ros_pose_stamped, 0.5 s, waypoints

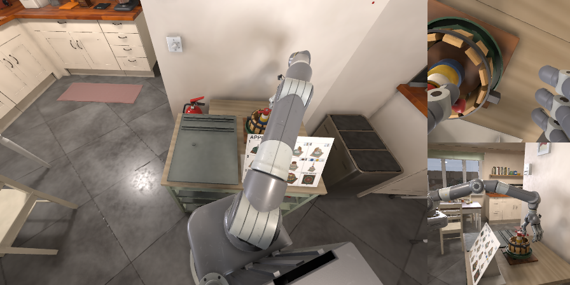R 603 -526 207, 0 1 -100, -7 -100 -1, 94, tips 0 -61 176, 30 56 178, 0 56 178, -30 56 178. Base. Camera 9 131 908, 55 -20 -81, -34 -94 0
pose: {position: {x: 0.6026, y: -0.5256, z: 0.2073}, orientation: {x: -0.999, y: 0.034, z: 0.001, w: 0.004}}
gripper: {position: 0.0942}
thumb: {thumb_x: 0.0000, thumb_y: -0.0611, thumb_z: 0.1757}
index: {index_x: 0.0303, index_y: 0.0564, index_z: 0.1783}
middle: {middle_x: 0.0000, middle_y: 0.0564, middle_z: 0.1780}
ring: {ring_x: -0.0303, ring_y: 0.0560, ring_z: 0.1779}
base: {forward: 0.0000, left: 0.0000, turn_left: 0.000}

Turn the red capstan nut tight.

pose: {position: {x: 0.5925, y: -0.4621, z: 0.2064}, orientation: {x: -0.942, y: -0.336, z: 0.001, w: 0.002}}
gripper: {position: 0.0911}
thumb: {thumb_x: 0.0000, thumb_y: -0.0571, thumb_z: 0.1757}
index: {index_x: 0.0303, index_y: 0.0562, index_z: 0.1785}
middle: {middle_x: 0.0000, middle_y: 0.0573, middle_z: 0.1779}
ring: {ring_x: -0.0303, ring_y: 0.0564, ring_z: 0.1779}
